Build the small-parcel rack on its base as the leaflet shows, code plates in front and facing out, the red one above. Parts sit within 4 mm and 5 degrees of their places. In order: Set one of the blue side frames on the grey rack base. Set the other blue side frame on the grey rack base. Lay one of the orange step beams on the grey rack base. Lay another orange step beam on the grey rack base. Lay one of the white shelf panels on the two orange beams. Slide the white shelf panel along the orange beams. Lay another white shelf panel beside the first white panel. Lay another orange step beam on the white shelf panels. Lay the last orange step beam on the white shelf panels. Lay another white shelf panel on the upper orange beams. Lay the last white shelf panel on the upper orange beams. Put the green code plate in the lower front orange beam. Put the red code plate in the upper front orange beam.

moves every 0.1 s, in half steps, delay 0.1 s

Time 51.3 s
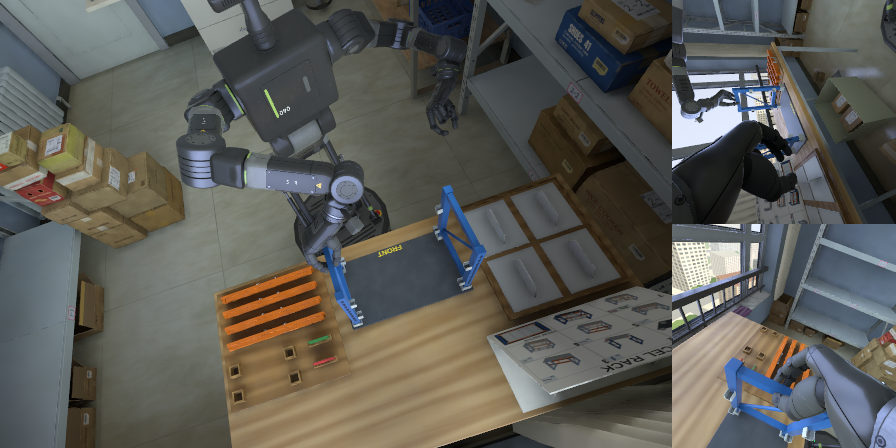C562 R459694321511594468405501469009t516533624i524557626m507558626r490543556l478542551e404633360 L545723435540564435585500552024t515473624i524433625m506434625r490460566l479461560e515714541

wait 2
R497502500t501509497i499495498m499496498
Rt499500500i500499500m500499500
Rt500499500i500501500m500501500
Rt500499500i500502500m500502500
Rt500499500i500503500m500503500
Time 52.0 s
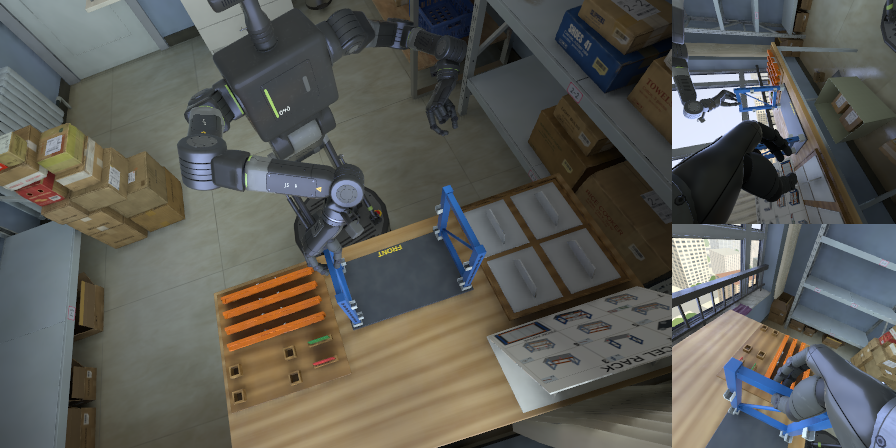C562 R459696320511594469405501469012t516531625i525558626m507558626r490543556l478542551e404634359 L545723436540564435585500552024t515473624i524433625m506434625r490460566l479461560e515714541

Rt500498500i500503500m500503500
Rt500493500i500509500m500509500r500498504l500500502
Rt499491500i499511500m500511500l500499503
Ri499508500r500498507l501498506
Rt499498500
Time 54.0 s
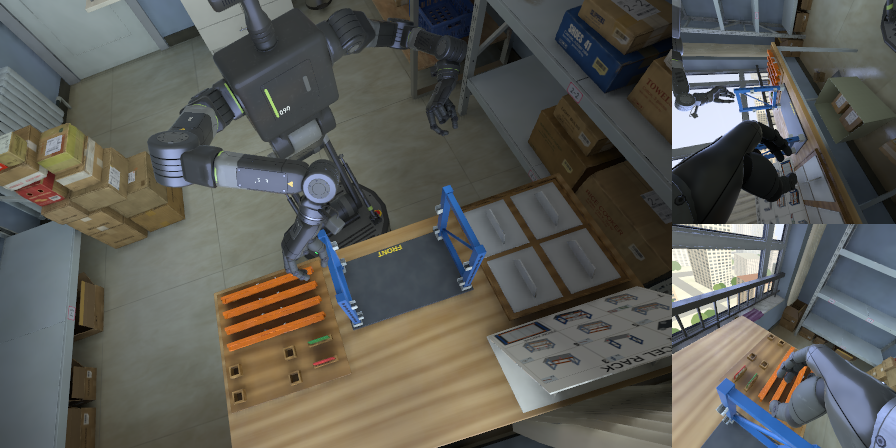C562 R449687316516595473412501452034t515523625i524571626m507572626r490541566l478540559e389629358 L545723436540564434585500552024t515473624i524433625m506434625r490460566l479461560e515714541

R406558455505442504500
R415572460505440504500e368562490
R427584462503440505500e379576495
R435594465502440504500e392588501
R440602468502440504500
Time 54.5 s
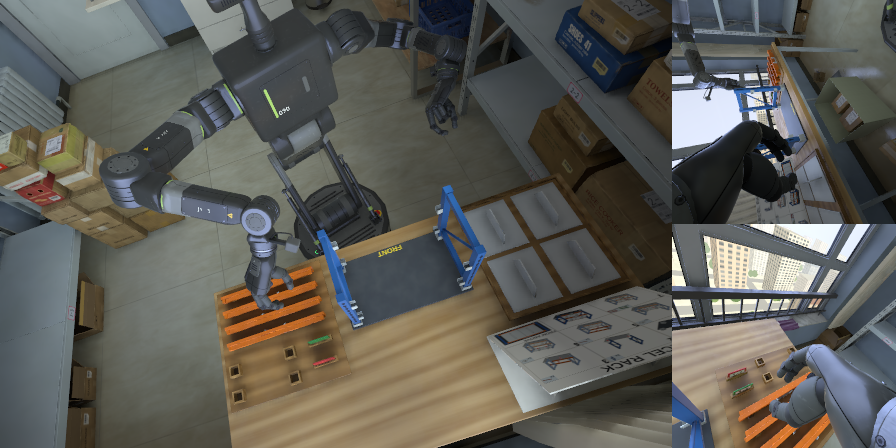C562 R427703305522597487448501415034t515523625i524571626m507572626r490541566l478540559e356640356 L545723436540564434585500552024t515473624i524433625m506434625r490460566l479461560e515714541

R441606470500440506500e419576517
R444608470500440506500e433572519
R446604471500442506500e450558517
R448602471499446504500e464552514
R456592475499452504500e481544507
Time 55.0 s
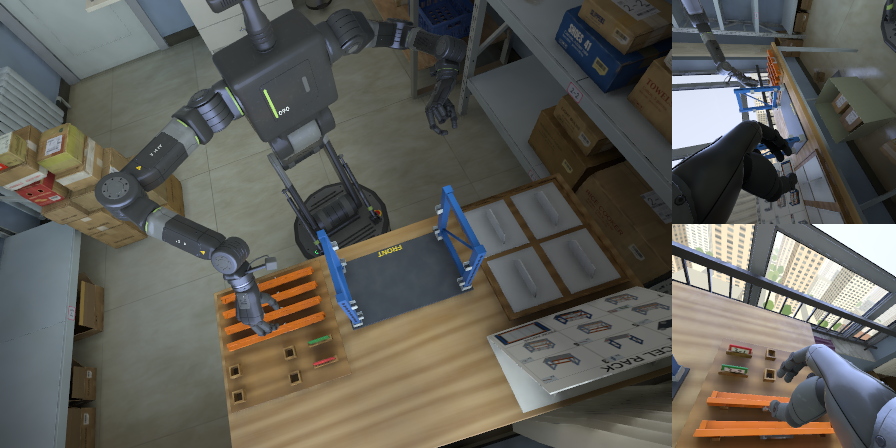C562 R413730298520598501498501400034t515523625i524571626m507572626r490541566l478540559e337658360 L545723436540564435585500552024t515473624i524433625m506434625r490460566l479461560e515714541

R466578478497464503500
R478556486499476502500
R488536492499486502500
R495518496
hold
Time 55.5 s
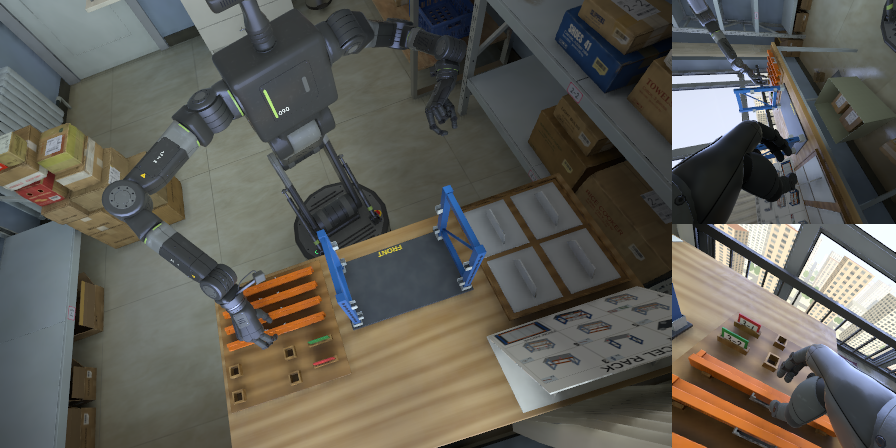C562 R405748294517598505528500404034t515523625i524571626m507572626r490541566l478540559e335665360 L545723435540564435585500552024t515473624i524433625m506434625r490460566l479461560e515714541

hold
R503500500
hold
R500502500t500501500i500499500m500498500
R503510500
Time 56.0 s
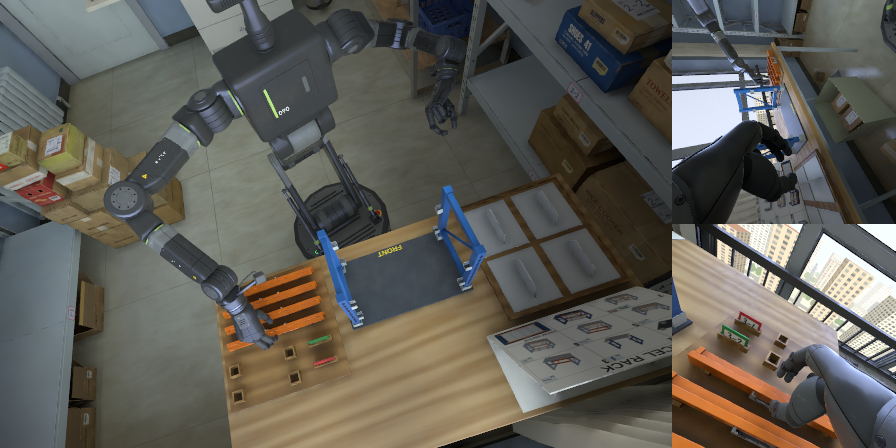C562 R405749294517598505528500404034t515523625i524571626m507572626r490541566l478540559e336666360 L545723436540564435585500552024t515473624i524433625m506434625r490460566l479461560e515714541

R504520501i500499500
R507530501
R504536498
R503532500
R500522500
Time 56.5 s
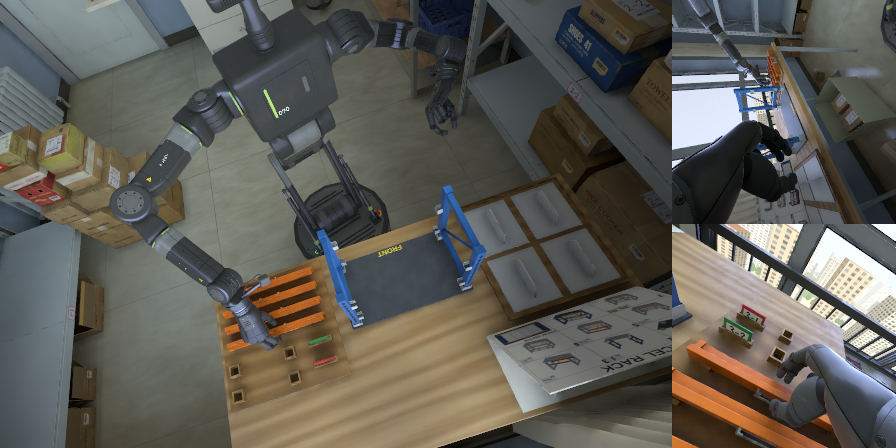C562 R405756294517598505528500404031t515524625i524570626m507570626r490541566l478540559e338668359 L545723436540564435585500552024t515473624i524433625m506434625r490460566l479461560e515714541

R500510500
hold
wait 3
R501498498
R504498498
hold
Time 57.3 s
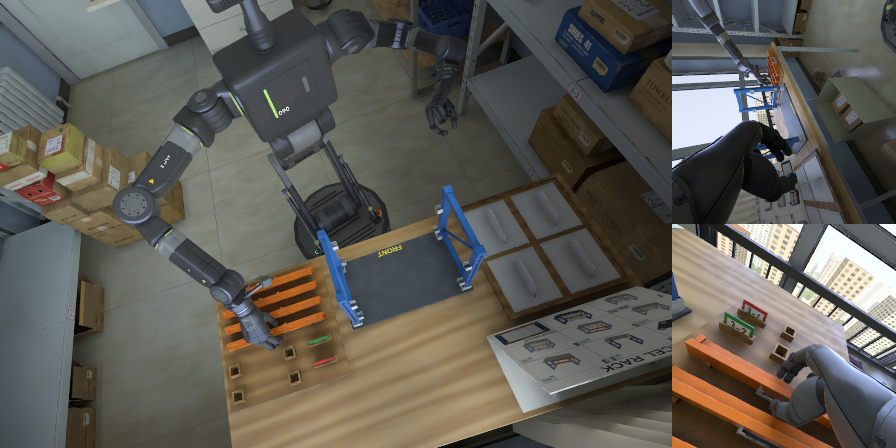C562 R405758294517598505528500404031t515524625i524570626m507570626r490541566l478540559e339670358 L545723436540564435585500552024t515473624i524433625m506434625r490460566l479461560e515714541

hold
hold
Rt500506500i500494500m500494500
hold
Rt500506500i500494500m500494500
Rt500505500i500494500m500494500
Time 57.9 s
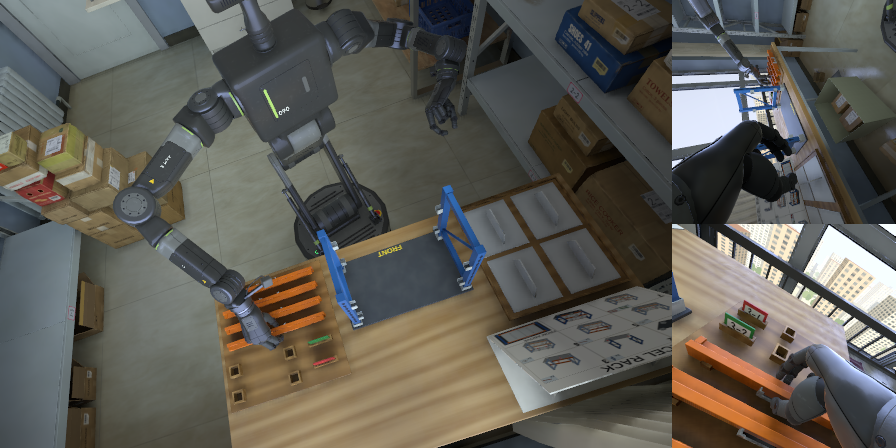C562 R406758294517598505528500404023t515528625i524566626m507565626r490541566l478540559e339670358 L545723436540564435585500552024t515473624i524433625m506434625r490460566l479461560e515714541

Rt500500499i500494500m500499500
Rt500505498i500498499m499498498
Rt501510497i499497498m499496497r500500498l501500499
Rt501515497i499496498m500494498r500500497l501500497
Ri499495498m500495498r500500497
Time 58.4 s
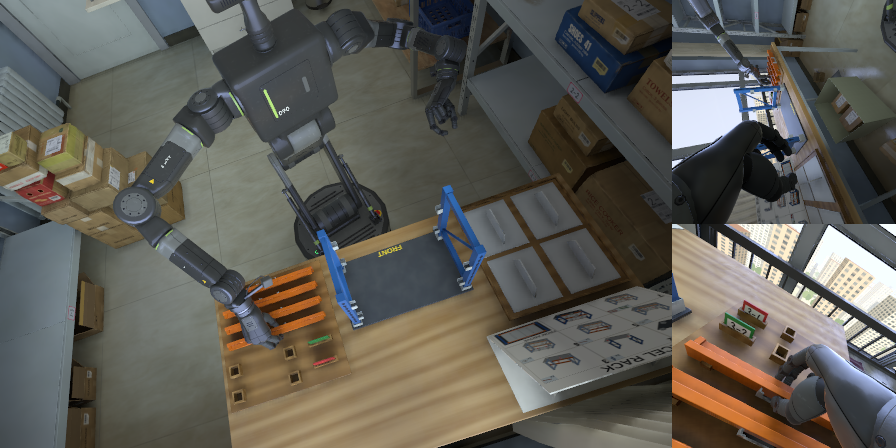C562 R406758294517598505528500404019t515529624i524562626m506563625r490541565l479540559e339670358 L545723435540564435585500552024t515473624i524433625m506434625r490460566l479461560e515714541

R501494498t501512497r500500497l501500498
R501484498m499494498r500500497l500500498
R501472498r500500497l500500498
R500462506e486480507
R502454515r500501497l500501498e479478511
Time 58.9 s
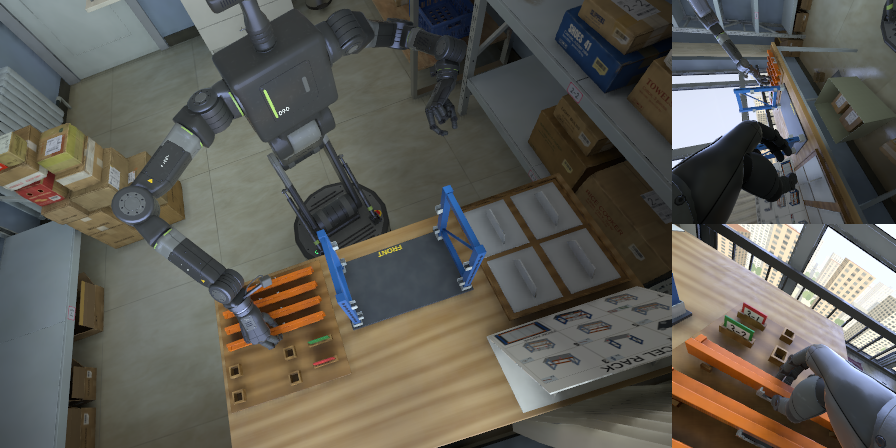C562 R406755294517599505528500404018t515530625i524563625m506563626r490540560l479540555e338669359 L545723435540564435585500552024t515473624i524433625m506434625r490460566l479461560e515714541

R502454534e471482517
R505458558498502499500
R507468580497502497500r499501498l500501498
R508480600496502499500
R510486613496502499500
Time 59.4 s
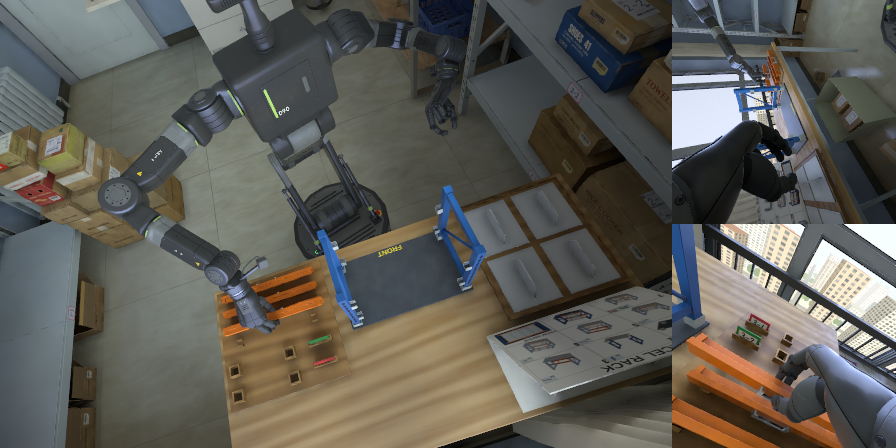C562 R407745305517598503527498404018t515530625i524563625m506563626r490541557l478541552e330666364 L545723435540564435585500552024t515473624i524433625m506434625r490460566l479461560e515714541

R511490621496502499500
R512490620496502499500
R513490615496502499500
R523492608496502499500e504500495
R539494595496502499500e529502473
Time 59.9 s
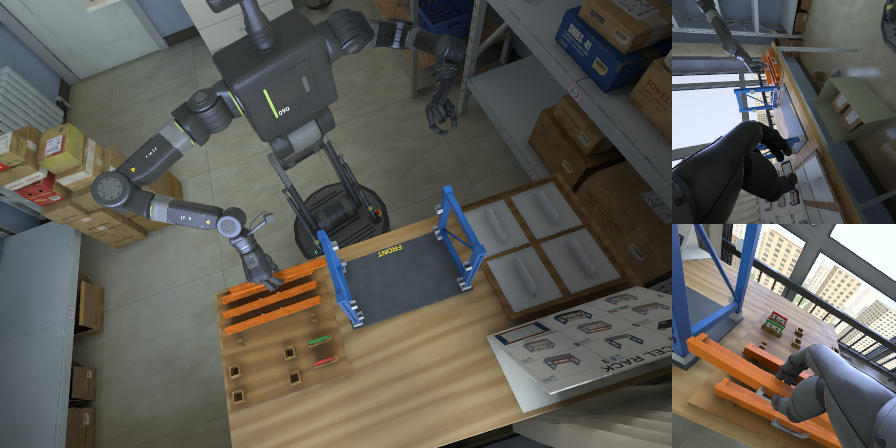C562 R410742334519598498525493403018t515530625i524563625m506563626r490542556l478542551e321669371 L545723436540564435585500552024t515473624i524433625m506434625r490460566l479461560e515714541

R562494578496502499500e565510448
R583498563497502500500e600516428
R601498546496500499500e631514423
R610500538496500499500e646516431
R614498536496502499500e657520446
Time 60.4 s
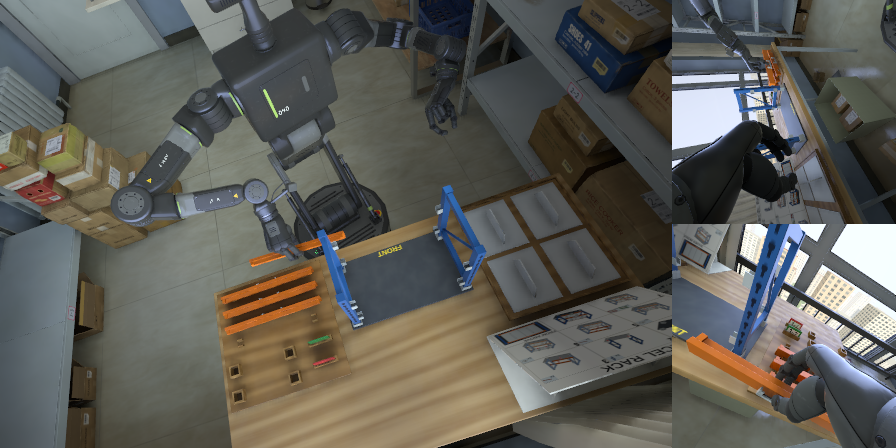C562 R426741353520598493523488403018t515530625i524563625m506563626r490542556l478542551e340671358 L545723436540564435585500552024t515473624i524433625m506434625r490460566l479461560e515714541

R616498535496502499500e655522463
R614498534496502499500e646524479
R614496531496502499500e643522495
R614494528494502498500e634518505
R615488524493502499500e626512514
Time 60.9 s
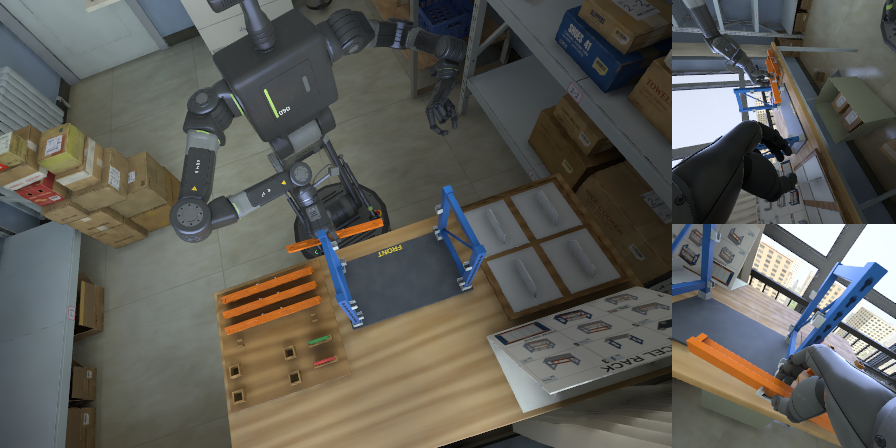C562 R456741362520597488521484403018t515530625i524563625m506563626r490542556l478542551e378677349 L545723436540564435585500552024t515473624i524433625m506434625r490460566l479461560e515714541

R613486517494502498500e615510524
R607484509496502499500e599502526
R591484500496502499500e580498525
R570486493e557498520
R547490488497500497500t500512497i499494499m501494498r500501499e533500513
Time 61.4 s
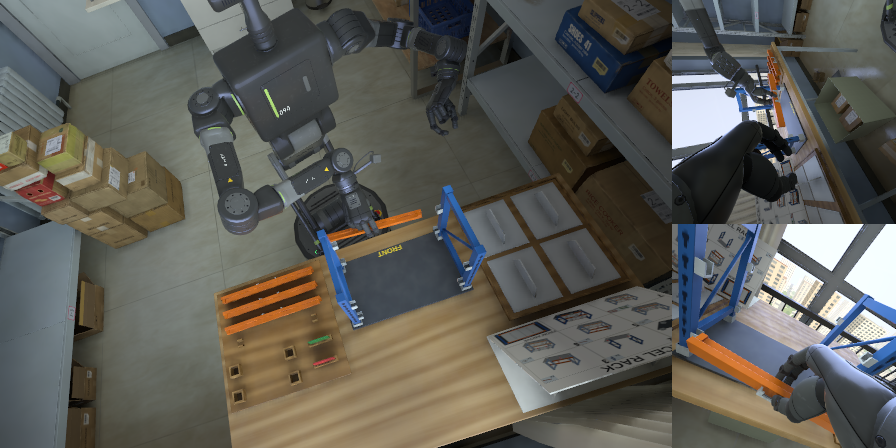C562 R484738365521596483519479404018t515530625i524563625m506563626r490542556l478542551e406678354 L546723436540564435585500552024t515473624i524433625m506434625r490460566l479461560e515714541

R526494486e517496507
R509496489
hold
R497498497
hold
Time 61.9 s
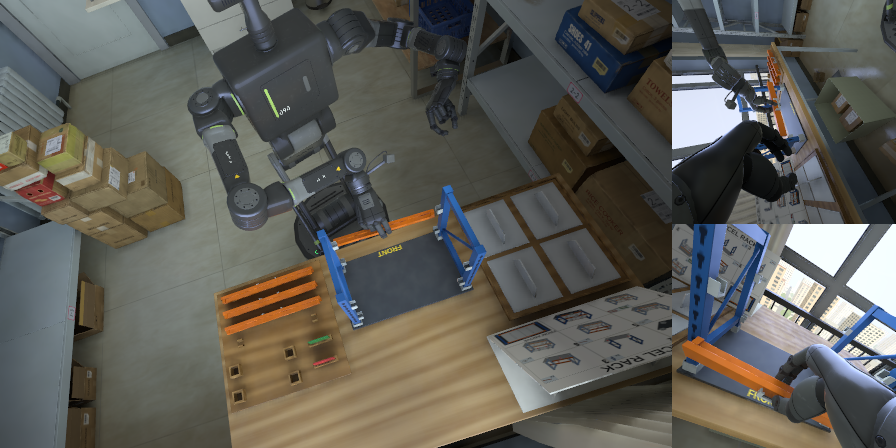C562 R491737363521596482518478404018t514530625i523562626m507563626r490543556l478542551e410678356 L545723435540564435585500552024t515473624i524433625m506434625r490460566l479461560e515714541

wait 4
R496498499
hold
hold
hold
R499498492500502500500
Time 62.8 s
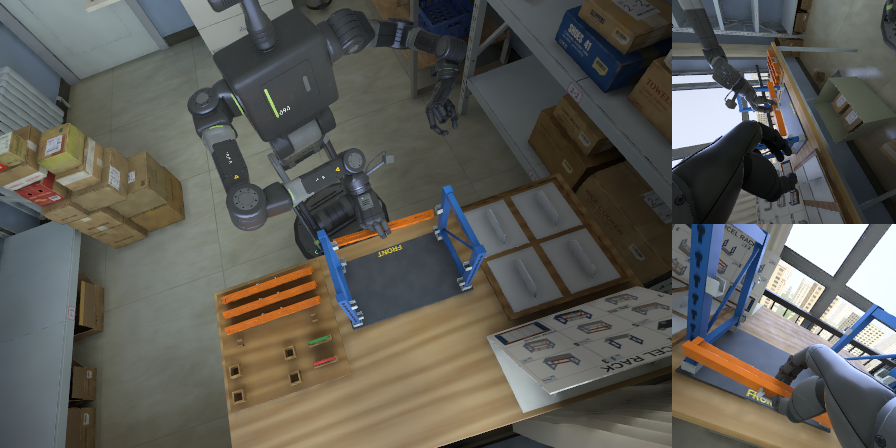C562 R491737362522596482519478404018t514530625i523562626m507563626r490543556l478542551e410678355 L545723436540564435585500552024t515473624i524433625m506434625r490460566l479461560e515714541

R502498480t502512496m499494497
R504500469497502500500
R505502464497502500500
R505502473497502500500
R509498481498500499500
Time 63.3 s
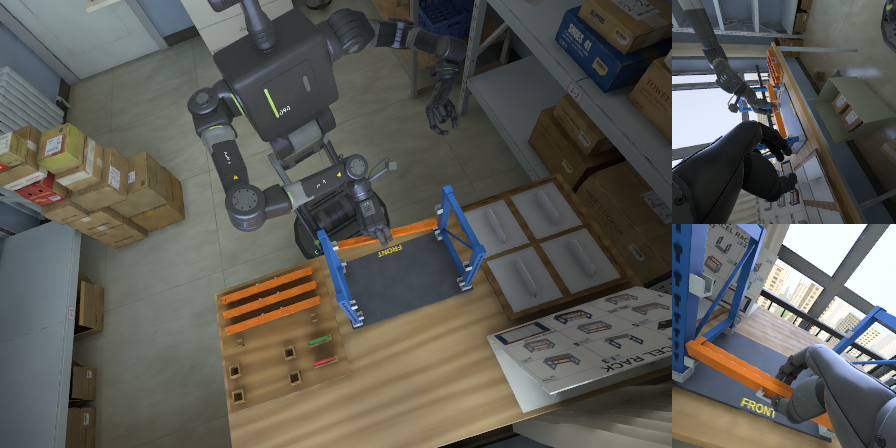C562 R492738356521596480517477404018t515530624i523562626m507562625r490543556l478542551e409678355 L545723436540564435585500552024t515473624i524433625m506434625r490460566l479461560e515714541

R509498487498494499500
R506498487498492499500
R503498484500490500500
R502498483500490500500
R498500487500492500500e491490495
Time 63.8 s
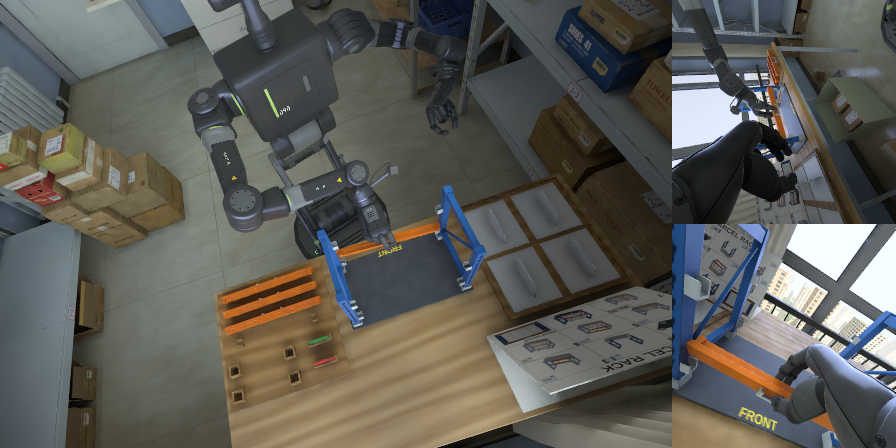C562 R494738353522596481522476406018t515530624i523562626m507562625r490543556l478542551e408678355 L545723436540564435585500552024t515473624i524433625m506434625r490460566l479461560e515714541

R495500493
hold
hold
hold
R497498500500498500500
hold
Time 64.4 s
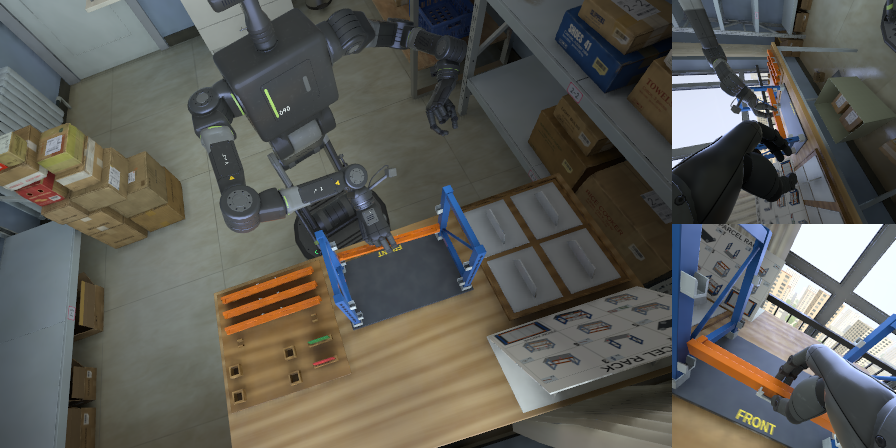C562 R494739351523596481525476406018t515530624i523562626m507562625r490543556l478542551e406677354 L545723436540564435585500552024t515473624i524433625m506434625r490460566l479461560e515714541

R498496499500496497500
R500496500500494497500
R500496500t500512497m500496499
R500496500500496500500
R498496499
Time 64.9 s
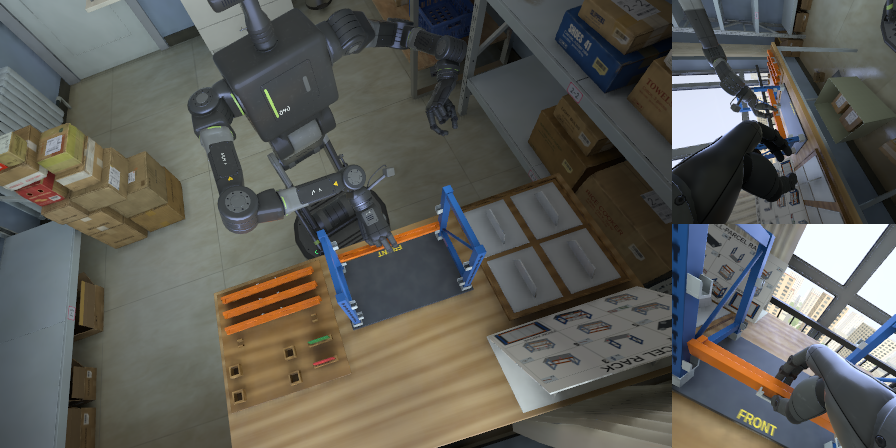C562 R494738352524595482528475407018t515530624i523562626m507563625r490543556l478542551e405677353 L545723436540564435585500552024t515473624i524433625m506434625r490460566l479461560e515714541

hold
hold
R496502499
R496506499
R497512500498500499500
R497512503
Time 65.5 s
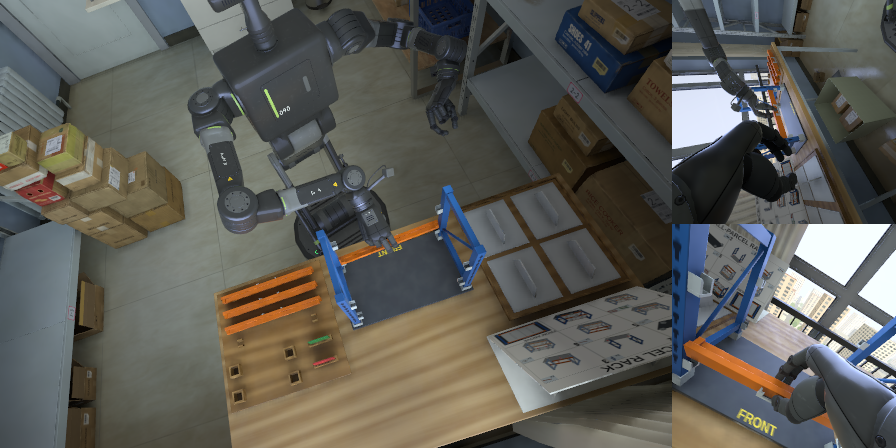C562 R494739351524595482529475407018t515530624i523562626m507563626r490543556l478542551e405677353 L545723436540564435585500552024t515473624i524433625m506434625r490460566l479461560e515714541

R498508506503500500500
R496502505507500501500
R497500500513500503500
R498500496519500506500
R499500492522500506500
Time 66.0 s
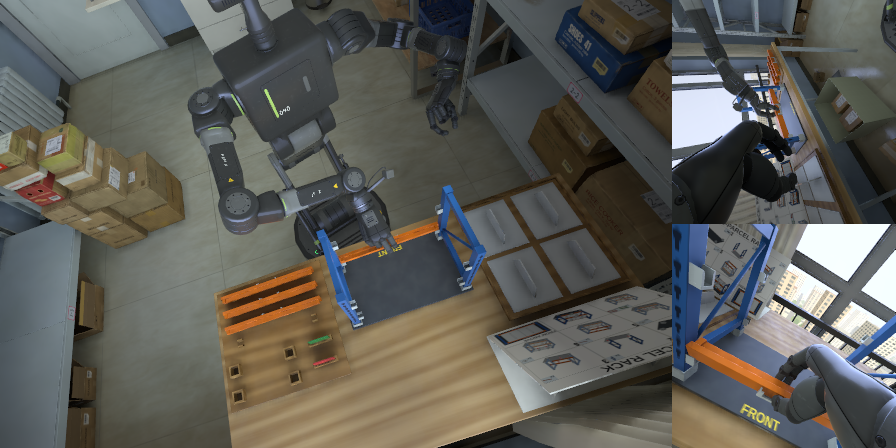C562 R494741352524596486529479406018t515530624i523563626m507563626r490543556l478542551e405678353 L545723436540564435585500552024t515473624i524433625m506434625r490460566l479461560e515714541

R501500490522500506500e497490497
R499500492519500506500e497488497
R499498492516500506500
R500498494
hold
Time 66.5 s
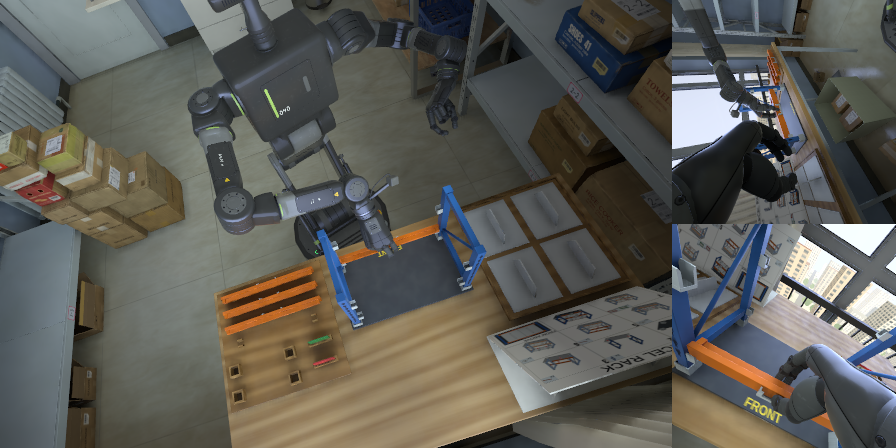C562 R494742351518598503529497404018t515530624i523563626m507563626r490543556l478542551e403677353 L545723436540564435585500552024t515473624i524433625m506434625r490460566l479461560e515714541

R498498499501500498500
hold
hold
R498504499
R498508499
